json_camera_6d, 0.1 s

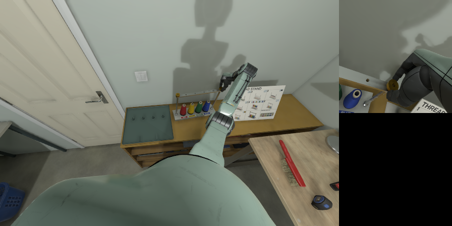R 401 -194 863, -1 57 82, 6 -82 57, 14, tips 20 33 149, 21 80 150, 8 54 84, -13 51 74. Base. Head 24 54. Camera 865, 0 -59 -81
{"arm": {"position": [0.401, -0.194, 0.863], "rotation": [-0.998, -0.060, 0.025, 0.063, -0.822, 0.566], "gripper": 0.014, "thumb": [0.020, 0.033, 0.149], "index": [0.021, 0.080, 0.150], "middle": [0.008, 0.054, 0.084], "ring": [-0.013, 0.051, 0.074]}, "base": [0.000, 0.000, 0.000], "head": [0.420, 0.937]}

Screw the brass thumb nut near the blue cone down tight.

{"arm": {"position": [0.400, -0.194, 0.863], "rotation": [-0.998, -0.061, 0.025, 0.064, -0.821, 0.567], "gripper": 0.020, "thumb": [0.020, 0.030, 0.149], "index": [0.022, 0.084, 0.150], "middle": [0.008, 0.054, 0.083], "ring": [-0.013, 0.051, 0.073]}, "base": [0.000, 0.000, 0.000], "head": [0.420, 0.937]}
